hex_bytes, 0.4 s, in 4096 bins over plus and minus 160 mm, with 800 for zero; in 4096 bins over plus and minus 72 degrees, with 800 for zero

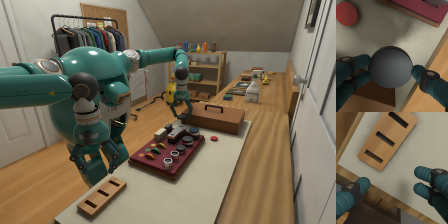R -205 344 436, 0 100 0, 99 0 15, 54, tips 0 -36 145, 12 35 146, -12 35 146. L 69 411 971, 1 100 0, -98 1 18, 49, tips 0 33 145, 12 -34 146, -12 -33 146. Base. Camera 508, -1 37 93, 100 2 0

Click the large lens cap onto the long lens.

80080080080080080092A800800800800800800800800800CA85946EA7FD8006A0BAE8008008008008107FD80080F7FF800800800
